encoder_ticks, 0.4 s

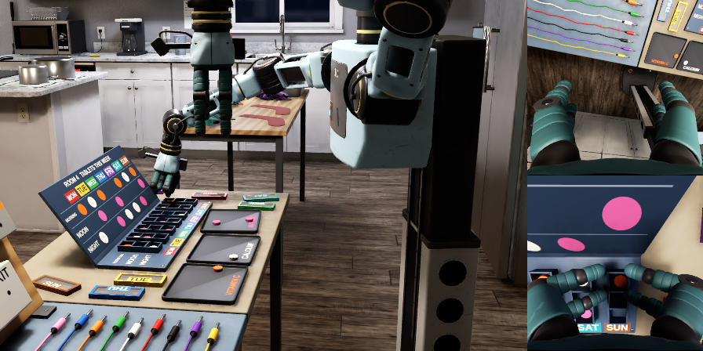R joints 81 61 -108 67 -88 52 -72, 546 -469 38, 20 -4 -98, -17 -99 0, 20, tips 19 -18 109, 19 18 109, -19 18 109, -19 -18 109. L joints 3 125 20 116 -49 93 -58, 358 311 400, 0 0 -100, 0 -100 0, 112, tips 19 66 131, 19 -66 131, -19 -66 131, -19 66 131. Torso joints 733. Base. Camera 318 1277 572, -3 -96 -26, -100 4 -1
2964,2737,816,2814,1048,2645,1227,20,19,-18,109,19,18,109,-19,18,109,-19,-18,109,2081,3467,2279,3365,1492,3105,1393,112,19,66,131,19,-66,131,-19,-66,131,-19,66,131,733,0,0,2048

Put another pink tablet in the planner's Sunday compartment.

3008,2864,792,3130,900,2666,1356,21,19,-19,109,19,19,109,-19,19,109,-19,-19,109,2080,3467,2279,3364,1492,3105,1392,112,19,66,131,19,-66,131,-19,-66,131,-19,66,131,733,0,0,2048
